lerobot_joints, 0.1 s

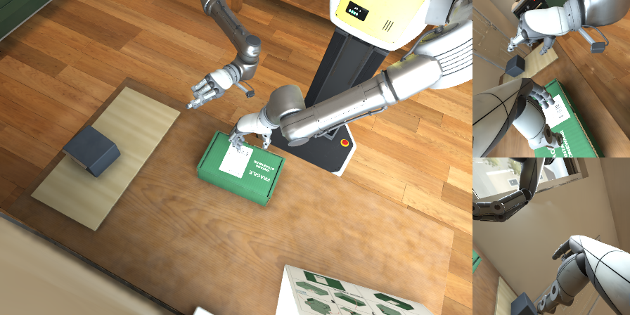R joints 26 61 -51 128 138 76 -107, 632 -312 190, 81 -37 -45, 54 18 82, 62, tips 10 -2 134, 16 105 136, 7 47 80, -11 44 71. L joints 108 19 -128 75 -35 24 146, 610 -104 148, 1 25 -97, -27 93 24, 61, tips 12 -12 134, 25 -90 135, 6 -90 135, -11 -90 131. Torso joints 751. Base. Camera 1090 60 989, -43 -19 -88, -55 83 9
{"right_j1.pos": 26.0, "right_j2.pos": 60.5, "right_j3.pos": -50.5, "right_j4.pos": 128.5, "right_j5.pos": 138.1, "right_j6.pos": 75.7, "right_j7.pos": -107.4, "right_grip.pos": 59, "right_thumb_x.pos": 9.9, "right_thumb_y.pos": -2.1, "right_thumb_z.pos": 134.3, "right_index_x.pos": 16.1, "right_index_y.pos": 104.6, "right_index_z.pos": 135.7, "right_middle_x.pos": 7.0, "right_middle_y.pos": 46.8, "right_middle_z.pos": 80.2, "right_ring_x.pos": -10.7, "right_ring_y.pos": 43.5, "right_ring_z.pos": 71.2, "left_j1.pos": 107.8, "left_j2.pos": 18.8, "left_j3.pos": -128.1, "left_j4.pos": 75.4, "left_j5.pos": -35.4, "left_j6.pos": 23.7, "left_j7.pos": 146.4, "left_grip.pos": 59, "left_thumb_x.pos": 12.3, "left_thumb_y.pos": -12.4, "left_thumb_z.pos": 133.9, "left_index_x.pos": 25.0, "left_index_y.pos": -89.7, "left_index_z.pos": 135.3, "left_middle_x.pos": 6.4, "left_middle_y.pos": -89.9, "left_middle_z.pos": 135.3, "left_ring_x.pos": -11.2, "left_ring_y.pos": -90.4, "left_ring_z.pos": 131.2, "t1.pos": 751.1, "forward.pos": 0.0, "left.pos": 0.0, "turn_left.pos": 0.0}

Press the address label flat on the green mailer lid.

{"right_j1.pos": 26.0, "right_j2.pos": 60.5, "right_j3.pos": -50.5, "right_j4.pos": 128.4, "right_j5.pos": 138.2, "right_j6.pos": 75.7, "right_j7.pos": -107.4, "right_grip.pos": 59, "right_thumb_x.pos": 10.2, "right_thumb_y.pos": -1.3, "right_thumb_z.pos": 134.4, "right_index_x.pos": 16.2, "right_index_y.pos": 103.7, "right_index_z.pos": 135.7, "right_middle_x.pos": 7.0, "right_middle_y.pos": 46.7, "right_middle_z.pos": 79.7, "right_ring_x.pos": -10.7, "right_ring_y.pos": 43.6, "right_ring_z.pos": 71.1, "left_j1.pos": 107.9, "left_j2.pos": 26.5, "left_j3.pos": -128.2, "left_j4.pos": 82.6, "left_j5.pos": -37.1, "left_j6.pos": 20.7, "left_j7.pos": 144.9, "left_grip.pos": 66, "left_thumb_x.pos": 12.0, "left_thumb_y.pos": -9.6, "left_thumb_z.pos": 133.9, "left_index_x.pos": 25.0, "left_index_y.pos": -91.8, "left_index_z.pos": 135.3, "left_middle_x.pos": 6.3, "left_middle_y.pos": -92.0, "left_middle_z.pos": 135.3, "left_ring_x.pos": -11.2, "left_ring_y.pos": -93.3, "left_ring_z.pos": 131.2, "t1.pos": 751.1, "forward.pos": 0.0, "left.pos": 0.0, "turn_left.pos": 0.0}
